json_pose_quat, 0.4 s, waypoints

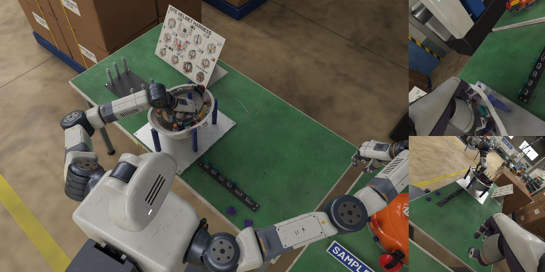R 599 -499 1093, 0 0 -100, 17 99 0, 11, tips 15 28 125, 16 65 125, 6 44 74, -10 41 66, -22 39 59. L 558 170 979, 2 1 -100, -76 65 -1, 23, tips 15 -20 124, 15 -73 125, 6 -44 74, -10 -40 64, -22 -39 59. Base. Camera -155 -296 2113, 49 27 -83, 48 -88 0
{"right": {"position": [0.599, -0.499, 1.093], "rotation": [0.002, -0.085, -0.996, 0.000], "gripper": 0.011, "thumb": [0.015, 0.028, 0.125], "index": [0.016, 0.065, 0.125], "middle": [0.006, 0.044, 0.074], "ring": [-0.010, 0.041, 0.066], "little": [-0.022, 0.039, 0.059]}, "left": {"position": [0.558, 0.170, 0.979], "rotation": [0.013, -0.421, 0.907, 0.001], "gripper": 0.023, "thumb": [0.015, -0.020, 0.124], "index": [0.015, -0.073, 0.125], "middle": [0.006, -0.044, 0.074], "ring": [-0.010, -0.040, 0.064], "little": [-0.022, -0.039, 0.059]}, "base": [0.000, 0.000, 0.000]}

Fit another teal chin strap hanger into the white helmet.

{"right": {"position": [0.600, -0.500, 1.093], "gripper": 0.012, "index": [0.015, 0.066, 0.125]}, "left": {"position": [0.520, 0.040, 0.946], "rotation": [0.008, -0.211, 0.977, -0.001], "gripper": 0.024, "middle": [0.006, -0.044, 0.075], "ring": [-0.010, -0.040, 0.065], "little": [-0.021, -0.039, 0.059]}}
